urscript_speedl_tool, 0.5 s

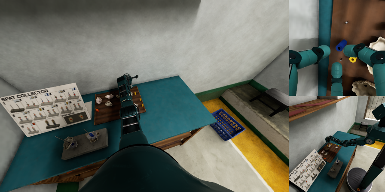R -157 629 653, -8 93 37, -14 35 -92, 26, tips 0 -21 152, 18 11 153, -18 11 152. Base. Camera 706, 0 77 64, 100 0 0

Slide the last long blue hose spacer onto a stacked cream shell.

speedl(in_tool([0.005, 0.016, 0.069, -0.01, 0.00, 0.00]), a=5)
rq_move(221)
set_thumb([0.000, 0.007, 0.000])
set_index([-0.008, -0.006, 0.000])
set_middle([0.006, -0.004, 0.000])
set_base([0.000, 0.000, 0.000])
